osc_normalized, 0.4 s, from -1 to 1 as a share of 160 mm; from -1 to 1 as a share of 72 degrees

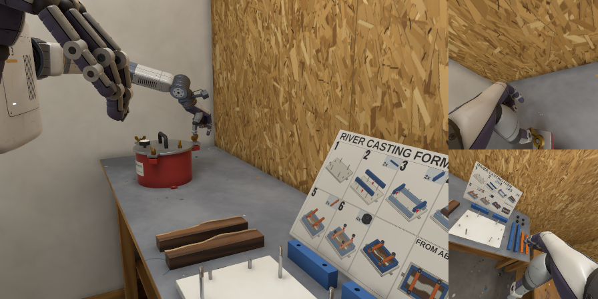R 343 -480 412, 0 0 -100, 100 0 0, 96, tips 15 -12 123, 21 106 124, 4 106 125, -13 107 122, -28 104 102. L 543 627 156, 0 -1 -100, -68 -73 1, 39, tips 9 -8 124, 15 -81 125, 6 -43 74, -10 -40 66, -22 -39 60. Camera 457 -823 450, 11 96 -24, 99 -12 -2

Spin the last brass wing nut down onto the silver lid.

[-0.001, -0.001, 0.000, 0.000, 0.000, 0.000, -1.00, 0.000, 0.000, 0.000, 0.000, 0.000, 0.000, 0.000, 0.000, 0.000, 0.000, 0.000, 0.000, 0.000, 0.000, 0.000, -0.017, -0.182, 0.000, 0.000, 0.000, 0.000, 0.36, 0.024, -0.017, 0.002, 0.000, 0.000, 0.000, 0.000, 0.000, 0.000, 0.000, 0.000, 0.000, 0.000, 0.000, 0.000]
